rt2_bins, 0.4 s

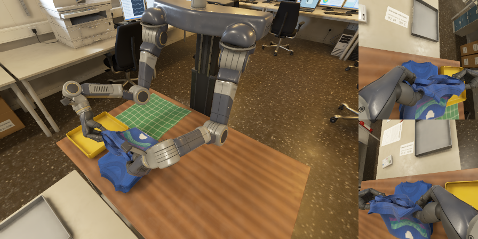R 522 -100 950, -42 81 -40, 70 1 -71, 2, tips 13 36 126, 21 53 126, 4 53 126, -12 47 122, -28 49 109. L 520 58 950, -40 -82 -40, -70 -1 71, 4, tips 14 -39 123, 20 -58 125, 4 -58 125, -13 -54 122, -28 -54 109. Base. Camera 729 449 1514, -58 -45 -68, -62 78 1

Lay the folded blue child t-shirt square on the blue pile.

0 137 129 114 128 145 129 255 128 128 128 128 128 128 128 128 128 128 128 128 128 128 128 137 129 114 127 144 129 255 128 128 128 128 128 128 128 128 128 128 128 128 128 128 128 128 128 128
